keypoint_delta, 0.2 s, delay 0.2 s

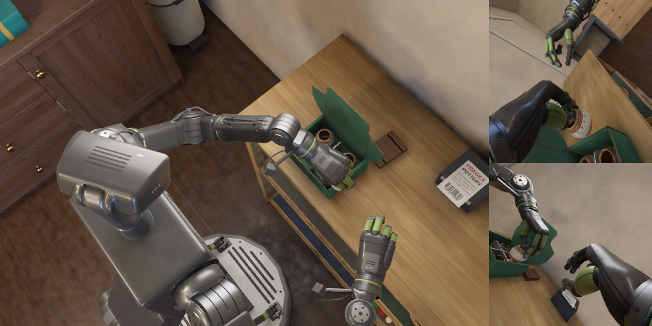R 141 1261 327, 33 63 70, 8 -76 65, 16, tips 15 31 124, 23 63 125, 6 63 125, -10 40 66, -21 39 60. L 78 1319 462, 48 88 -6, -59 37 72, 0, tips 15 -39 124, 23 -52 125, 6 -52 125, -10 -43 56, -22 -41 51. Base. Camera 1450, -13 92 37, 99 14 0

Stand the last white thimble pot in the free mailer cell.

R500500500500503497501497503t500500500i500500500r500500500l500500500 L447491577488504514494504506t501486495i498506498m500505497r500500500l501501501 B500500500
